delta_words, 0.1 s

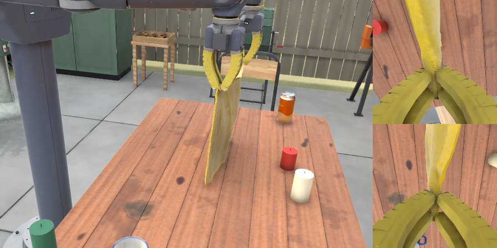R 105 317 889, 2 100 0, 94 -2 -35, 1. L 198 318 1140, 0 100 0, -94 0 35, 2. Camera 1370, 2 44 90, 100 -4 0

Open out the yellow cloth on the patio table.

R right 4 up 30 near 37 tipnear 1 ccw 2 tipright 2 open 1 L left 7 up 30 near 33 ccw 2 close 1
